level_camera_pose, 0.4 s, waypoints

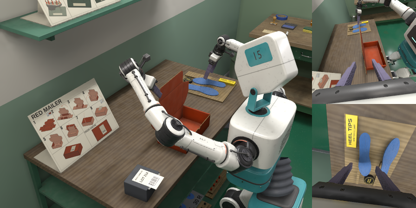R 338 1025 1921, -25 96 14, -50 0 -87, 89. L -18 781 1288, 34 76 55, 85 0 -53, 62. Base. Camera 1106, 0 55 84, 100 0 0
R585756730475596514450500413089 L496695572534576555585500447062 B500500500

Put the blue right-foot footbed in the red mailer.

R578763733463592515463500407086
